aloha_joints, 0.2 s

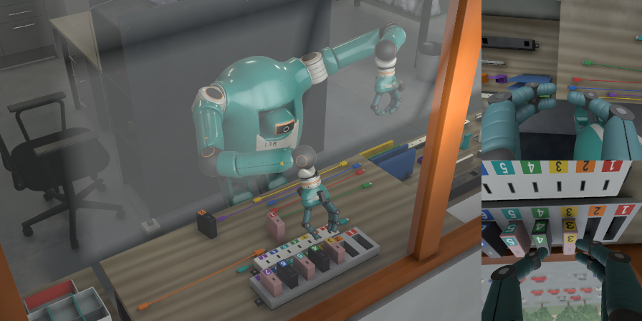R joints 83 49 -48 79 64 -86 -49, 655 -207 124, 41 3 -91, -2 100 2, 42, tips 0 -30 145, 12 29 147, -12 29 147. L joints 112 91 -73 119 -70 94 -35, 400 283 246, 15 0 -99, 0 -100 0, 14, tips 0 16 130, 12 -15 131, -12 -15 131. Torso joints 467. Base. Camera 1614 -1067 1233, -71 43 -55, 54 84 -4
[1.959, 1.589, -1.270, 2.077, -1.226, 1.633, -0.620, 0.11, 0.000, 0.016, 0.130, 0.012, -0.015, 0.131, -0.012, -0.015, 0.131, 1.444, 0.862, -0.833, 1.370, 1.117, -1.503, -0.862, 0.33, 0.000, -0.030, 0.145, 0.012, 0.029, 0.147, -0.012, 0.029, 0.147, 0.467, 0.000, 0.000, 0.000]

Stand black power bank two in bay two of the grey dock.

[1.959, 1.589, -1.270, 2.078, -1.226, 1.633, -0.619, 0.11, 0.000, 0.016, 0.130, 0.012, -0.015, 0.131, -0.012, -0.015, 0.131, 1.385, 0.977, -0.789, 1.527, 1.184, -1.559, -0.850, 0.36, 0.000, -0.032, 0.145, 0.012, 0.030, 0.147, -0.012, 0.030, 0.147, 0.467, 0.000, 0.000, 0.000]
